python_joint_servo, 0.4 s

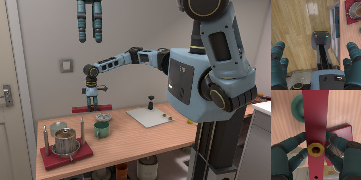R joints 81 77 -95 101 85 -77 -68, 441 -405 1013, -1 0 -100, -3 100 0, 27, tips 19 -22 130, 19 22 131, -19 22 131, -19 -22 131. L joints 154 10 -133 57 -27 108 -58, 457 122 1456, 0 0 -100, 0 -100 0, 112, tips 19 66 131, 19 -66 131, -19 -66 131, -19 66 131. Torso joints 834. Base. Camera 472 667 1490, -25 -91 -32, -97 24 5
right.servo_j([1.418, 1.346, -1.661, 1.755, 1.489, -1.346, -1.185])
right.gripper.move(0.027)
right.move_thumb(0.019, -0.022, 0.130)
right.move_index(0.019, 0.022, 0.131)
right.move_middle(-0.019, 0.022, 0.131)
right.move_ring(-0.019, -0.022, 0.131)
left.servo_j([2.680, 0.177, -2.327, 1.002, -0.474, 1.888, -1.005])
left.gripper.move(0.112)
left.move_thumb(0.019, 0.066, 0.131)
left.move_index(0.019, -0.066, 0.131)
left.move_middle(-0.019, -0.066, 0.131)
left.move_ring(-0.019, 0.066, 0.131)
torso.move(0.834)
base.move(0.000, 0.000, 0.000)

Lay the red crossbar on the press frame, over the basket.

right.servo_j([1.500, 0.964, -1.649, 1.410, 1.549, -1.428, -1.407])
right.gripper.move(0.012)
right.move_thumb(0.019, 0.001, 0.121)
right.move_index(0.019, -0.013, 0.112)
right.move_middle(-0.019, -0.013, 0.113)
right.move_ring(-0.019, 0.013, 0.113)
left.servo_j([2.684, 0.179, -2.326, 1.009, -0.472, 1.887, -1.002])
